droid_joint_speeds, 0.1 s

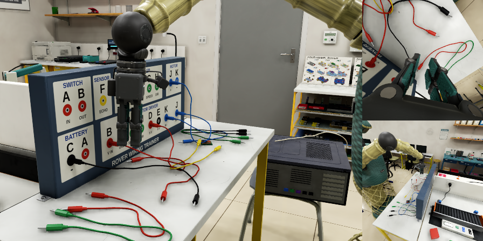R joints 122 -5 60 90 -57 -60 51, 655 275 1001, 4 3 -100, -46 89 0, 24. Torso joints 636. Camera 224 888 1233, 42 -87 -25, -90 -44 1

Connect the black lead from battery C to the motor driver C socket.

[-0.06, 0.28, 0.16, 0.51, -0.27, 0.01, -1.10, 0.78, 0.004]
